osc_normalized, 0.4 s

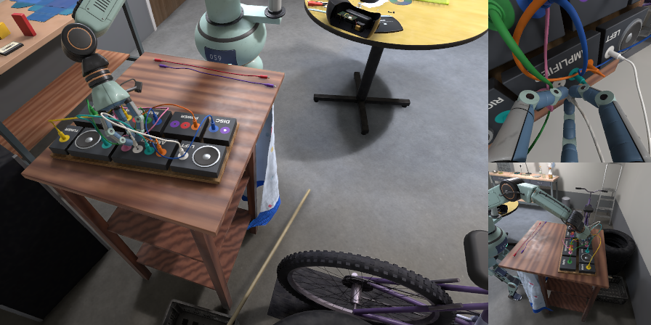R 724 10 948, 37 49 -79, 56 56 61, 7, tips 0 -11 144, 9 2 145, -13 7 146. Base. Camera 1146 456 1478, -60 -21 -77, -27 96 -5

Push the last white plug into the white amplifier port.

[-0.004, -0.001, -0.013, -0.016, 0.041, 0.000, 1.00, 0.000, 0.000, 0.000, 0.000, 0.000, 0.000, 0.000, 0.000, 0.000, 0.000, 0.000, 0.000]
